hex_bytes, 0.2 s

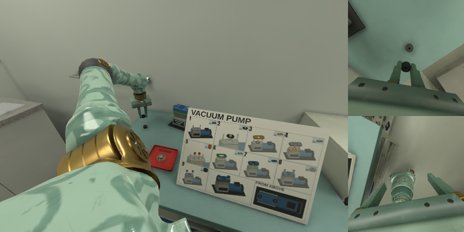R 399 331 -91, 0 100 0, 39 0 -92, 110. L -187 435 668, 0 100 1, -93 0 -36, 23. Base. Head 67 33. Camera 1354, 0 55 84, 100 0 0

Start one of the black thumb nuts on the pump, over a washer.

8008008008008008000008D86296137FC7F2674D82800800800800800
